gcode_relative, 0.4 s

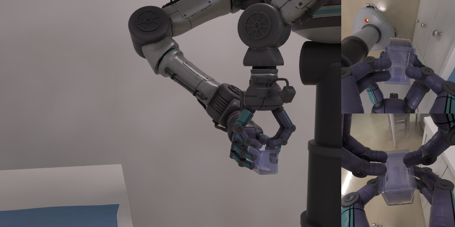R 289 -46 157, 66 66 -37, 71 -71 0, 22, tips 0 -17 95, 8 16 96, -8 16 96. L 291 -43 173, 0 1 -100, 72 -70 -1, 13, tips 0 13 84, 8 -12 84, -8 -12 84. Camera 812 160 294, -81 -57 -12, -57 82 -1

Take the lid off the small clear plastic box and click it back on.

T1 G91 G1 X0.0 Y0.0 Z0.0 A0.0 B0.0 C0.0 S7.0
T2 G91 G1 X0.4 Y0.2 Z-8.7
T2 M100 (thumb) 0.0 -1.0 -0.1
